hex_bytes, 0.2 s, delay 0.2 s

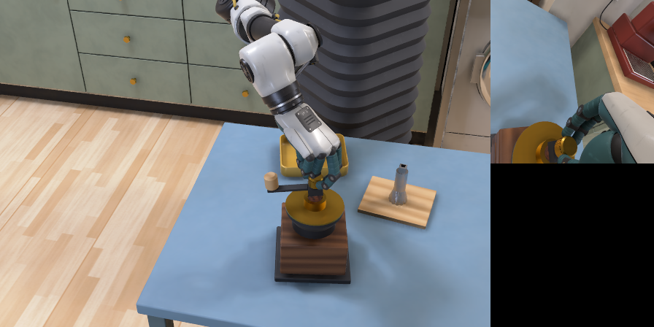R 105 704 870, -1 100 -1, 74 0 -67, 18, tips 14 29 124, 23 63 125, 6 62 125, -10 43 56, -22 41 51. Base. Camera 902, -2 61 79, 100 3 0

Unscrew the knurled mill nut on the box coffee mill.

7F48068047F980B5F3F4F7F977483180584881A80184B824800800800800800800800800800
